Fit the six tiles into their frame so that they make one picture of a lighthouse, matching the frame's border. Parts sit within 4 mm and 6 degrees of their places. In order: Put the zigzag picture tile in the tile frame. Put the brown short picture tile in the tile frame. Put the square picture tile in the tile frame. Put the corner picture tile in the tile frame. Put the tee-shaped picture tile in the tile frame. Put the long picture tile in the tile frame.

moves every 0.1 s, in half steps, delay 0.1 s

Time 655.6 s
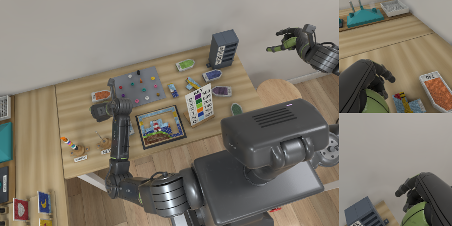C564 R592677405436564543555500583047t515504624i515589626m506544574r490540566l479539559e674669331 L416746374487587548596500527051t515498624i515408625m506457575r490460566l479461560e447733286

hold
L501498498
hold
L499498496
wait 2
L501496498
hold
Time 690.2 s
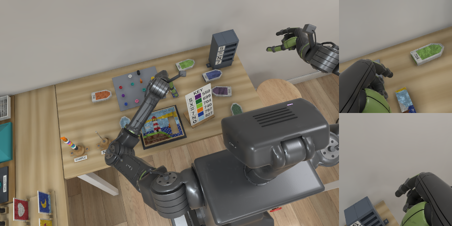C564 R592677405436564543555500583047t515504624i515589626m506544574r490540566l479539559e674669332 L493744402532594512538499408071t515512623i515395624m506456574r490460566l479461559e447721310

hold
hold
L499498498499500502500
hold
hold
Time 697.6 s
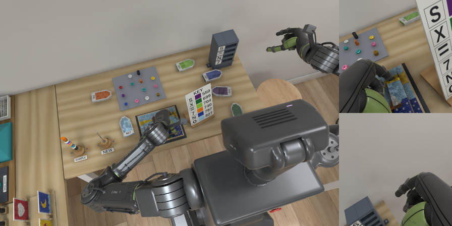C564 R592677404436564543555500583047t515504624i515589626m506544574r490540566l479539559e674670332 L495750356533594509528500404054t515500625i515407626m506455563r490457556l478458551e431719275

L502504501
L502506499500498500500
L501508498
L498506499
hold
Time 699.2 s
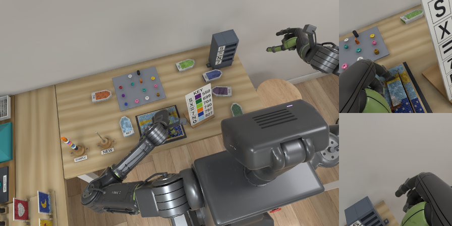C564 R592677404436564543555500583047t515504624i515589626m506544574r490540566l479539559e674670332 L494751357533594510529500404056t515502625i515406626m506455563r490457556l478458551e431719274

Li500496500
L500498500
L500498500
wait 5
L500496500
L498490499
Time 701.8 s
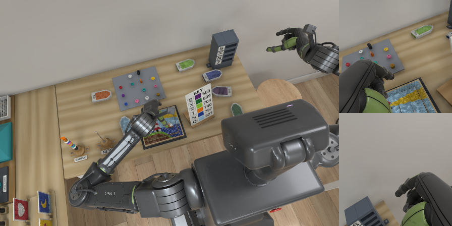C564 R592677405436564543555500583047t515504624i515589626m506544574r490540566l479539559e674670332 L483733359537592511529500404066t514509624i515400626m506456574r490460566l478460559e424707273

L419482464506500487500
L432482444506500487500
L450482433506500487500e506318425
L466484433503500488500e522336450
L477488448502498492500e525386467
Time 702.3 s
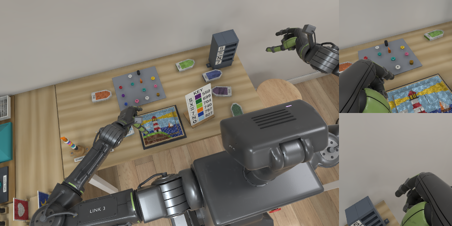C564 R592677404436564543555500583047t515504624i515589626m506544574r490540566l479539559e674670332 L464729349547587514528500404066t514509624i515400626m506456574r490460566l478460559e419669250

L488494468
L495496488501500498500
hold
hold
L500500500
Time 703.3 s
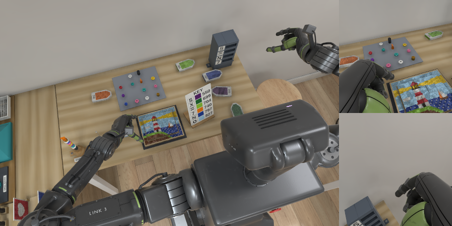C564 R592677404436564543555500583047t515504624i515589626m506544574r490540566l479539559e674670332 L461727341551585515529500404066t514509624i515400626m506456574r490460566l478460559e423653246

hold
hold
hold
hold
hold
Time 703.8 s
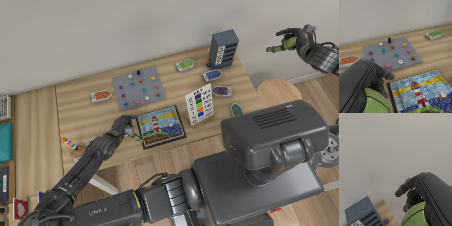C564 R592677404436564543555500583047t515504624i515589626m506544574r490540566l479539559e674670332 L461727341551585515529500404066t514509624i515400626m506456574r490460566l478460559e423653246

done
